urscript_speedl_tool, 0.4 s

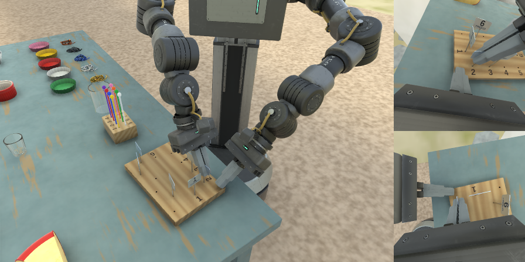R 16 513 491, 28 90 -34, -77 0 -64, 2. L 59 546 478, -66 66 -36, -48 0 87, 0. Camera 581, 0 62 78, 100 1 0

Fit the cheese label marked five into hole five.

speedl(in_tool([0.014, 0.000, -0.028, 0.00, 0.00, 0.00]), a=5) # right
rq_move(254) # right
speedl(in_tool([0.000, 0.000, 0.000, 0.00, 0.00, 0.00]), a=5) # left
rq_move(255) # left
